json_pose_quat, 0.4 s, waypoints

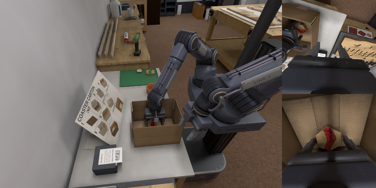R 453 110 868, 0 0 -100, 100 0 0, 96. L 356 305 1074, 26 4 -97, -16 99 0, 60. Base. Camera 557 619 1591, -4 -74 -68, -100 8 -3
{"right": {"position": [0.453, 0.110, 0.868], "rotation": [0.002, -0.709, -0.706, 0.000], "gripper": 0.096}, "left": {"position": [0.356, 0.305, 1.074], "rotation": [0.131, -0.081, 0.988, 0.009], "gripper": 0.060}, "base": [0.000, 0.000, 0.000]}

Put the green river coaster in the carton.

{"right": {"position": [0.453, 0.105, 1.015], "gripper": 0.095}}
